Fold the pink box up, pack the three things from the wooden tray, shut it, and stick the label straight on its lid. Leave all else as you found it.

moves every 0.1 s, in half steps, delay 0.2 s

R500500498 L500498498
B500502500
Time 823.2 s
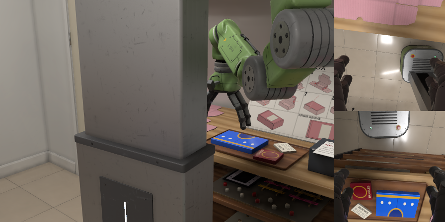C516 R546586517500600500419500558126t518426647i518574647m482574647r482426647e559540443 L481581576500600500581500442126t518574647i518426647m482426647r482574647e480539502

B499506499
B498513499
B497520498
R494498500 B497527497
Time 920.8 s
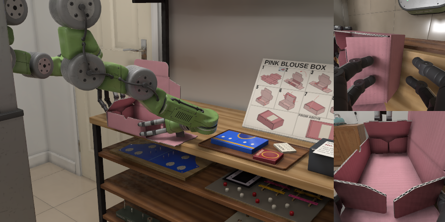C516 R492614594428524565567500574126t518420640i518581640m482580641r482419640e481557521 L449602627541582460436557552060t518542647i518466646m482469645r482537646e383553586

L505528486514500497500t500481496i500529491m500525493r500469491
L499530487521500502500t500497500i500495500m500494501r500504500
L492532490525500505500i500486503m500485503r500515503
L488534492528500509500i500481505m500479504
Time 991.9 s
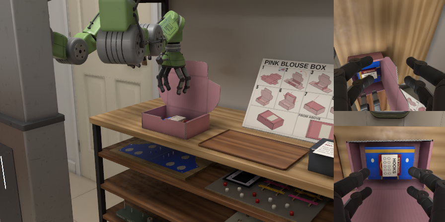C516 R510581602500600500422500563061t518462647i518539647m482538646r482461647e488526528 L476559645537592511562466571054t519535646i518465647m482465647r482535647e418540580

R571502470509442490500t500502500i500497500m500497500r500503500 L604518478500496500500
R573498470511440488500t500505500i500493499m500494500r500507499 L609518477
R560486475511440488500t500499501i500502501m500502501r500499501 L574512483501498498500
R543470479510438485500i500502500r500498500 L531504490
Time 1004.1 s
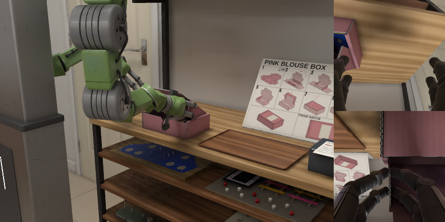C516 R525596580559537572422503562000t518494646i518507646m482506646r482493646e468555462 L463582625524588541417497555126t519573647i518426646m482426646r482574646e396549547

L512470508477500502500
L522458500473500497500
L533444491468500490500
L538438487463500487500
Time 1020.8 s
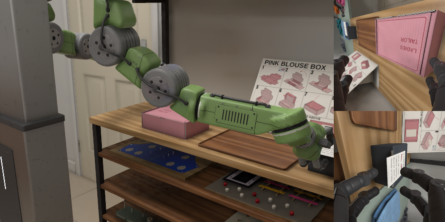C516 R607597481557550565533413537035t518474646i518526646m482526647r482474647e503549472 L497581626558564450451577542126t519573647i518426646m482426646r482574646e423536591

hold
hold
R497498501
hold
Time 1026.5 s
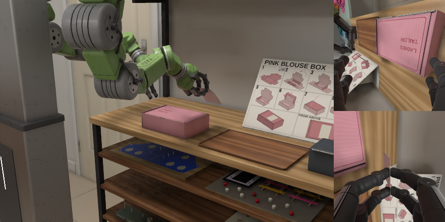C516 R531579593557551564534414539000t519496645i518507645m482507646r482496646e473549478 L497581627558564450451577542126t519573647i518426646m482426646r482574646e423538591

R420512518515500488500
R458504508
hold
hold
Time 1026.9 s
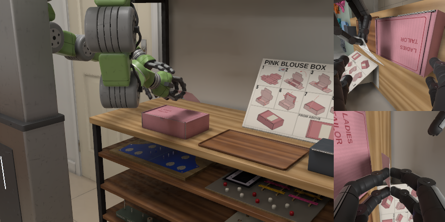C516 R513582598561538570525407528000t519496645i518507645m482506646r482496646e475553477 L497581627558564450451577542126t519573647i518426646m482426646r482574646e423538591

hold
R501498498501500498500
R501502498t499511494i501479488m501475485r501520489
R498518499t499508496i501483491m501478488r501516492
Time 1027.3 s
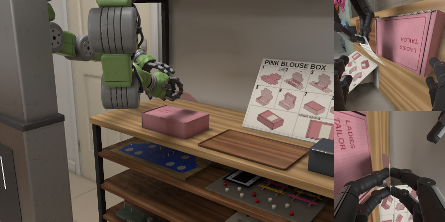C516 R513582598561538570525407528000t519496645i518507645m482506646r482496646e475553477 L497581627558564450451577542126t519573647i518426646m482426646r482574646e423538591

R497532498499500502500t500506497i501485493m501481490r501513494
R491536489493500507500t500505498i501487494m501482491r501511495
R483532482485500514500t500504499i501489495m501484492r501510496 L504500493
R483530479478500519500t500504498i501490495m501485492r501509496 L528502473
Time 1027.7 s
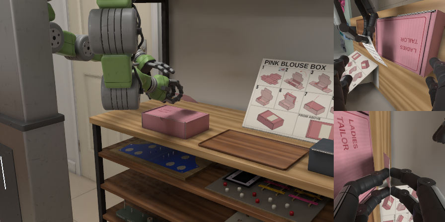C516 R513587598561538570525408529000t518495645i518506645m482507646r482496646e475554477 L497581627558564450451577542126t519573647i518426646m482426646r482574646e423538591

R486530481474500521500t500504498i501491495r501509496 L554506449
R492526487472500524500i501492496m501486493 L569510438
R496524492472500524500i501492496r501508496 L570510436
R498524499473500525500t500504499r501508497 L569510438
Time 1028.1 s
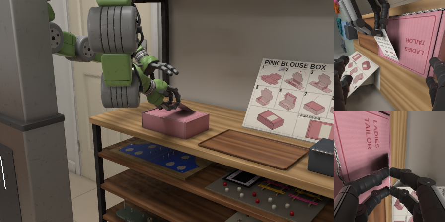C516 R509594594554557562537418543000t518494645i518506645m482506646r482495646e475551479 L505582620558564450451577542126t519573647i518426646m482426646r482574646e426540587

R500522500474500524500i501493497m501487494r501508497 L566512441
R499510502483500515500 L562514443
Ri501493497m501487494r501508497 L556516449
R498500499499500502500t500503498m501487494r501508497 L535520466
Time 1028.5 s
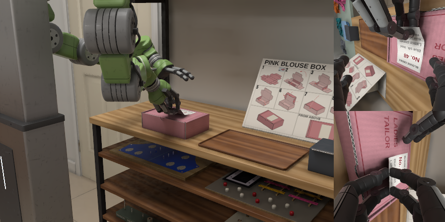C516 R509599593543575550549434557000t518494646i518507645m482506646r482494646e475549486 L519585608557565450451576542126t519573647i518426646m482426646r482574646e431542582

Ri501493496m501487494r501508497 L512522486
Rm501488494r501508497 L498524496
R498498499 L496524499
Ri501494498m501488494r501508497 L497524498t499503499
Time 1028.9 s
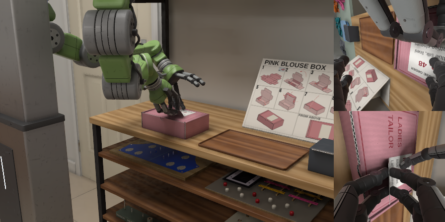C516 R509599593542577548550436558000t518494646i518506645m482506646r482494647e475549486 L526589602558565450451576542126t519572647i518426646m482426646r482573647e433543581

Rt500505498i501495498m501488494r501509496 Lr500504499
Lt499507497r500506498
Lt499509497r500508498
R500500500 Lr500509498
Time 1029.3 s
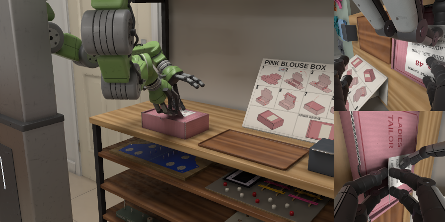C516 R509600593542577548550436558000t518493646i518506645m482505646r482493647e475549486 L525590603557566451450575543126t519568648i518426646m482426646r482569648e433543581

Lt498510496r500510497
Lt498510496r500510496
Lt499510496r500511495
R502500501 Lt499510496r500511495
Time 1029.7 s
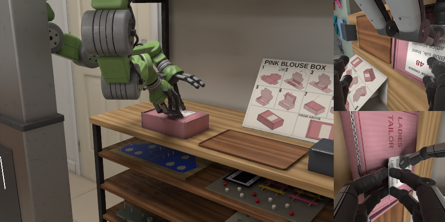C516 R509600593542576549550436558000t518493646i518506645m482506646r482494647e475549486 L525589602557566452450575543126t518571648i518426646m482426646r482570649e433543581

Lt499511496r500512495
Lr500512495
Lr500512494
Ri500496498m500490495 Lt499511495r500513494
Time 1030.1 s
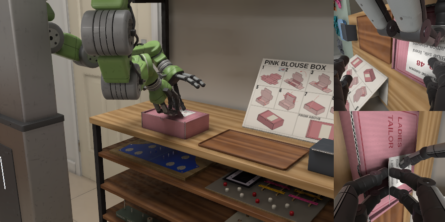C516 R509600593542576549550436558000t518493646i518506645m482506646r482494647e475549486 L526589602557566451450575543126t518572647i518426646m482426646r482571648e433543581

Rt500502499i500498499m500496498r500504498
Rt500499500i500501500m500501500r500499500 Lt499512495
Rm500502500r500498500 Lt499512495r500513494
Rt500498500i500502500m500503500r500497500
Rt500498500i500502500m500503500r500497500 Lr500513494
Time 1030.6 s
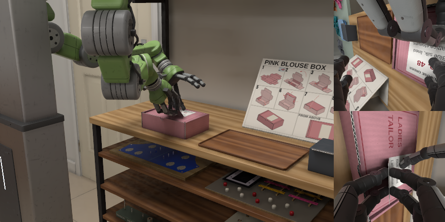C516 R509600593542576549550435558000t518492646i518507645m482507646r482493647e475549486 L526589602557566451450575543126t518573647i518426646m482426646r482572647e433543581

Rt500497500i500504500m500504500r500496500
Rt500490500i500510501m500510500r500488500 Lt499512494r500514494
Rt500488500i500510501r500488499
Rt500489500i500507501r500490499 Lt499513494
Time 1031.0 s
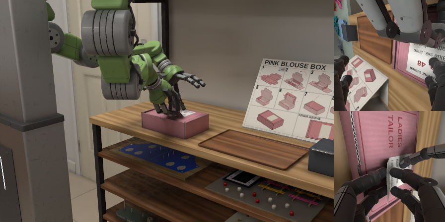C516 R509600593542576549550435558005t518489646i518510645m482511646r482489647e475549486 L526589602557566451450575543126t518573647i518426646m482426646r482573647e434542581

Rr500494499
Rr500496499 Lr500515493
Rt500503499i500496499m500496499r500504498
Rt500508498i500491497m500490497r500511497 Lt500511496
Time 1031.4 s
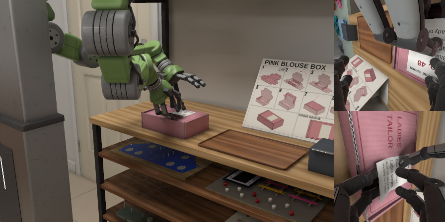C516 R509600594542576549550435557025t518477647i518518646m482518646r482478647e475550487 L526589602557566451450575543126t518575646i518426646m482426646r482573647e433543581

Rt500509498i500491497m500490497r500512497
R498500499r500508498 Lt500510496
R491496492i500497500r500505499 Lr500514493
R482492480t500501500i500500501m500500501r500502500
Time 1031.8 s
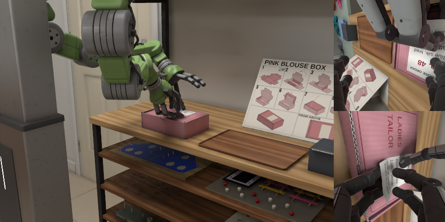C516 R509600593542576549550435557009t518485645i518510644m482510644r482487645e475550487 L526589602557566451450575543126t519575647i518426646m482426646r482574647e434542581

R470486465i500501502r500501500
R461482454t500495502i500510503m500511503r500493500
R468484459m500510502r500493499 Lt497510494
Rr500494498
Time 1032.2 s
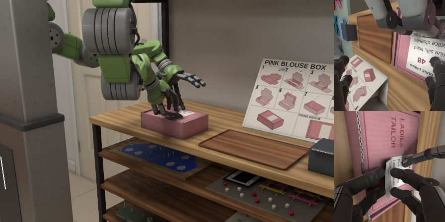C516 R505599590542576549550435557008t518486645i518510645m482509645r482486648e475549481 L526589602557566451449575542126t520574647i518426646m482426646r482574647e433542581

R496496495r500498500
Lr500514493
Rr500501500 Lt498508497r500513493
Rr500501500 L501502503500500500500
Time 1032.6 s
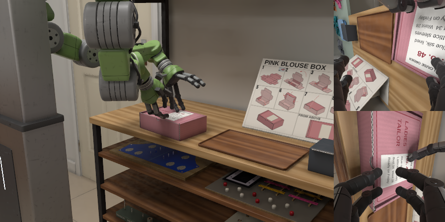C516 R502597585542576549550435557021t518481647i518519647m482519646r482480647e475548478 L526589602557566452450575544126t518576645i518426646m482426646r482575647e433543581

hold
Lt499506498
Lt500501500r500506497
Lt500499500r500504497
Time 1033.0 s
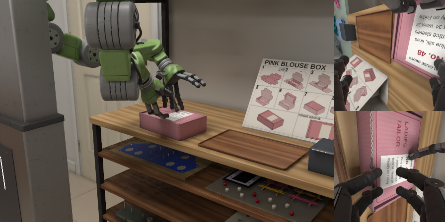C516 R502597585542577549550436558021t518481647i518519647m482519646r482481647e475548478 L526588603557567453449574544126t517581643i518426646m482426646r482581643e433542581

L496508499t501498501r500502498
R498500499 L494518498495502497500t501497501r500501499
R498502496 L489532498492502494500t501496502r500500501
L490536493492502494500t500496502r500499501
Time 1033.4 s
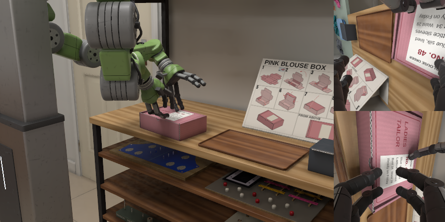C516 R502597585542577549550436558021t518481647i518519647m482519646r482481647e475548478 L526589603557567452450574544126t518580644i518426646m482426646r482581643e434542581

Lt501497501r500501500
Lt501500500r500503499
Lt501501500r500504499
L502530487r500504499
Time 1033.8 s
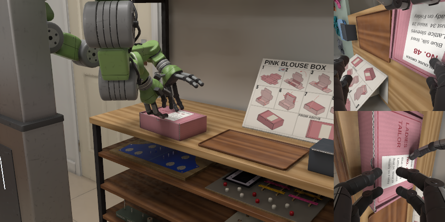C516 R501597585542576549550435558021t518481647i518519647m482519646r482481647e475548478 L524589604558566452451575545126t518573647i518426646m482426646r482574646e433543582

Lt501502500
hold
R507502500 Lt501503499r500505499
hold
hold
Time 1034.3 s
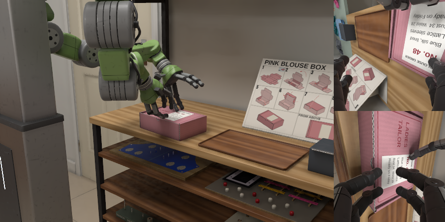C516 R501597585542576549550435558021t518481647i518519647m482519646r482481647e475548478 L525589604557567453450574545126t518572648i518426646m482426646r482574646e433542582

R506500494 L500528486t501504498
R519494465495508504500 L500520486
R536486435490516508500 L502508487
R560484429484510513500e484492477 L501496488
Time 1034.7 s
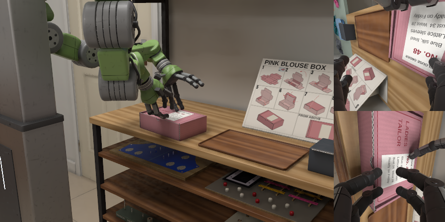C516 R502597584542576549550435558021t518481647i518519647m482519646r482481647e475548477 L525589604558567453450574545126t518573647i518426646m482426646r482574647e433543581

R579484437476500518500e479498503 L498488489t501500500r500502499
R586484444472492520500 L497488493t500498501
R586482452473490518500 L493490496495502497500t499498501r500498500
R589488464474488517500 L479498481497504498500r500497501
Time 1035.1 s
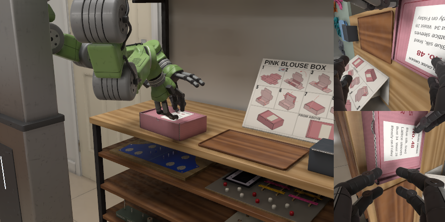C516 R516594570536586536559450563021t518481647i518519647m482519646r482481647e471546475 L525588602558565450451576543126t519576646i518426646m482426646r482578646e433543581

R597488478477484513500 L466502465498506499500r500497501
R600490488478480512500 L458504455500508500500
R599494489479480510500 L456502454500508500500
R599494492481480511500 L456502454500508500500
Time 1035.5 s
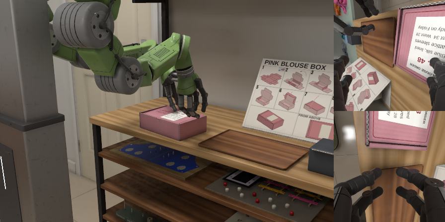C516 R534592563522595523556469577021t518481647i518519647m482519646r482481647e477543489 L520587598557563448453577543126t518574647i518426646m482426646r482575646e428545577

R594494493482480509500 L460504456498508499500
R559492494488488507500 L476512472498506499500
R521496497 L491522489
L497524498
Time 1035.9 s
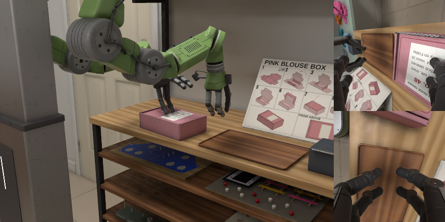C516 R554591561511599512546484587021t518481647i518519647m482519646r482481647e492540502 L512588589554563445456577545126t518574647i518426646m482426646r482575646e421547570

R496500499499500497500 L495528497
L498528496
Lr500506497
Lt500507498r500509497
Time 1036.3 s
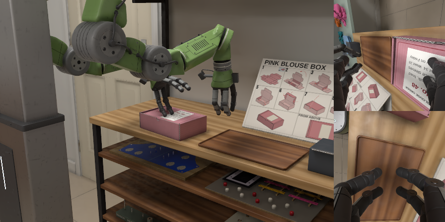C516 R555591561511599511546485588021t518481647i518519647m482519646r482481647e492540502 L511590589554564446456577547126t518569648i518426646m482426646r482568649e422547571

Lt500509497r500511496
Lt500510496r500513495
Lt500511496r500514495
R499500502 Lt500511495r500515494
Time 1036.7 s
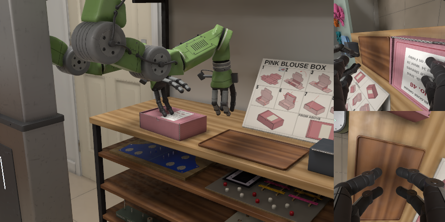C516 R555591561511599511546485588021t518481647i518519647m482519646r482481647e492540502 L512590589553565446455576547126t518568649i518426646m482426646r482567649e422547571

Lt500512495r500515494
R499502502 Lt500512495r500516493
Lt500512495r500516493
Lt500513495r500517493
